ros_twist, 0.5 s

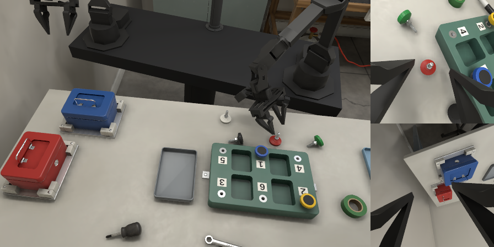R 395 -413 233, 53 13 -84, -16 99 6, 66. L 423 353 71, 31 52 -80, 90 -42 7, 60. Camera 1025 223 748, -60 -18 -78, -31 95 2

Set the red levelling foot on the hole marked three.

right_twist: {linear: {x: 0.000, y: 0.000, z: 0.000}, angular: {x: 0.00, y: 0.00, z: 0.00}}
right_gripper: {position: 0.066}
left_twist: {linear: {x: -0.006, y: 0.004, z: -0.035}, angular: {x: 0.23, y: 0.04, z: -0.15}}
left_gripper: {position: 0.060}
